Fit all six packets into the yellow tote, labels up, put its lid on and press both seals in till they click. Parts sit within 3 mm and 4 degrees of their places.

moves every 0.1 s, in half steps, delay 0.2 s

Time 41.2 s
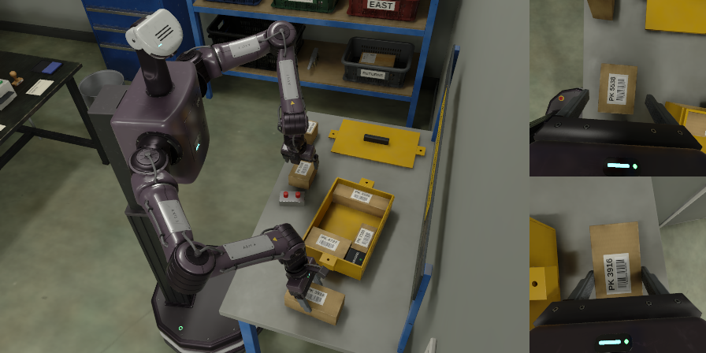C547 R516815418531594485457500410079e444714385 L513804548513594532593500462102e499695584

R503400514500494500500
R514404541500478500500e512464503
R528424576500458500500 L498500502
R536454600500444500500
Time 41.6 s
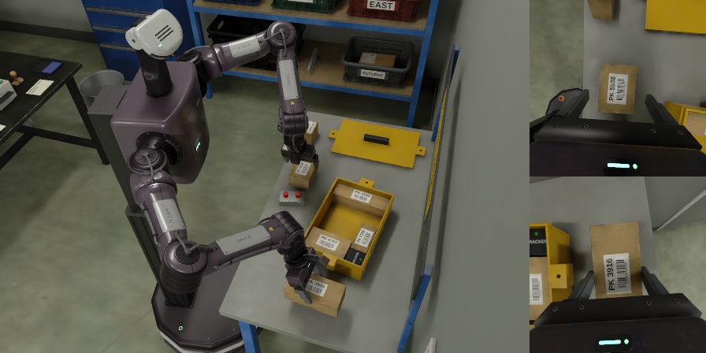C547 R516803418531594486459500409079e441709383 L513804547513594532593500462102e499695584

R540476610500436500500
R540490614500434500500
R540494616500434498500
R538496616500432498500e567494552
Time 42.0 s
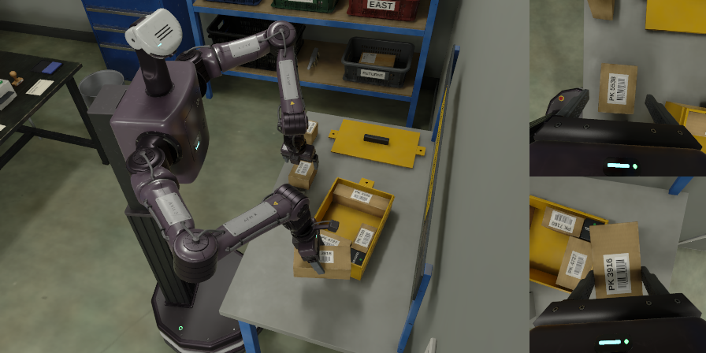C547 R523789438534594499498500400079e450705387 L513804547513594532592500462102e499695584

R536496614500432500500
R536496610500434500500
R534498610502436498500
R530498602502442498500
